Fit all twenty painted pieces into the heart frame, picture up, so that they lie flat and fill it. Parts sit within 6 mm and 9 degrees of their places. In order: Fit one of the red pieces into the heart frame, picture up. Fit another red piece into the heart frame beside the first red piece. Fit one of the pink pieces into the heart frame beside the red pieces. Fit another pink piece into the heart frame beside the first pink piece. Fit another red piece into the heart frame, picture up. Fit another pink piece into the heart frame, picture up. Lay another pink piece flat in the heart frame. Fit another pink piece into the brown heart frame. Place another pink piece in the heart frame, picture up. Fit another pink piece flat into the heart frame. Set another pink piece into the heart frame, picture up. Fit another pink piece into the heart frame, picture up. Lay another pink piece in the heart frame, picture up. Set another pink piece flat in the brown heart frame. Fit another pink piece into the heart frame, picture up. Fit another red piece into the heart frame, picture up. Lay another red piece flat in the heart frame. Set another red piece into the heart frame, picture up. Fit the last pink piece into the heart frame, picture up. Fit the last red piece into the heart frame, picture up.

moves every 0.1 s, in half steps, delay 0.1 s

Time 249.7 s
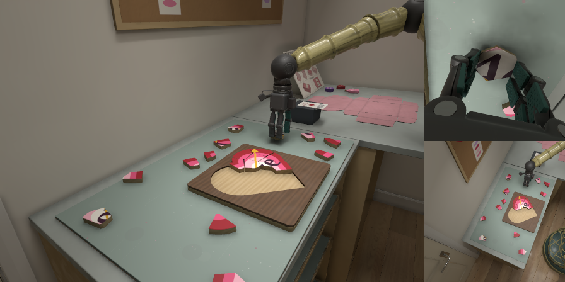C523 R562586473500600500559500581055e677493488

R480474449502432500500
R477486445502420500500
R476494444502412498500
R476498442502406498500
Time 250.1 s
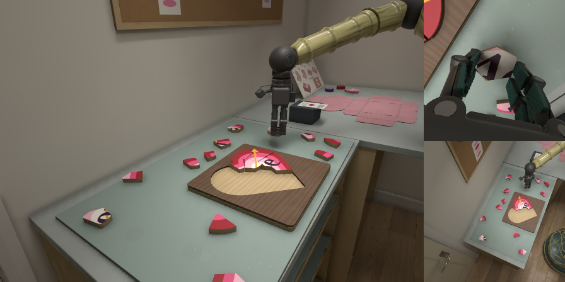C523 R558580463500600502514498599055e672490487

R476500442502406498500e461506500
R476498442502406498500e461506500
R476500442501406496500
R476500442501406496500
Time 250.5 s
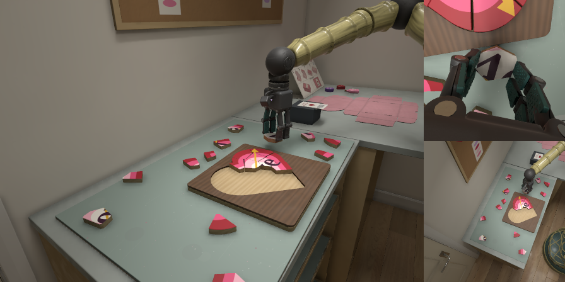C523 R553580450501600504445497584055e663490486

R476500442501406496500
R476498444501408496500
R476498444501408494500
R476500442501406494500
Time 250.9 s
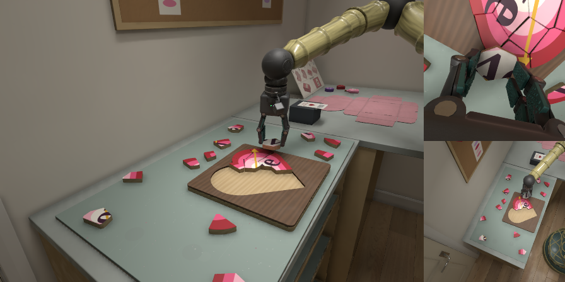C523 R548580437501600506404499527055e652489484

R476500440501406494500
R478500441501406494500
R478500441501406494500e449510490
R476500444501412494500e447512488
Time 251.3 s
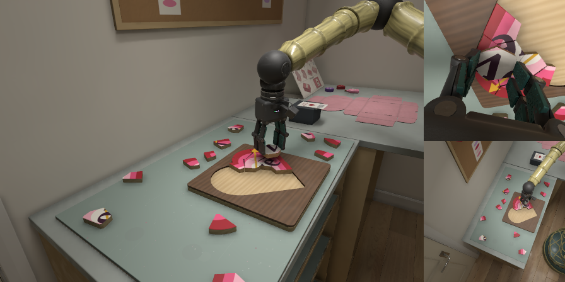C523 R543580424501600508410505457055e640490482

R476500444501420494500
R477502447501432494500
R480504451501444494500
R484508462501458496500
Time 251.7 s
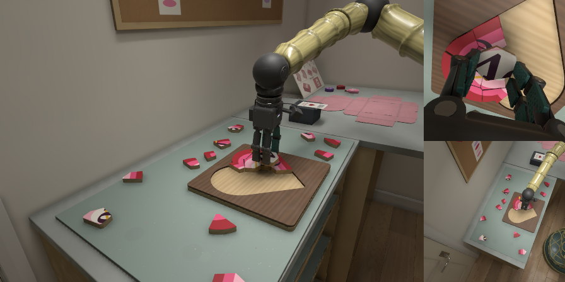C523 R538580413501600509447508416055e629491478

R489510474500470498500
R495508485500482498500
R499506494500492500500
R500504498500498500500
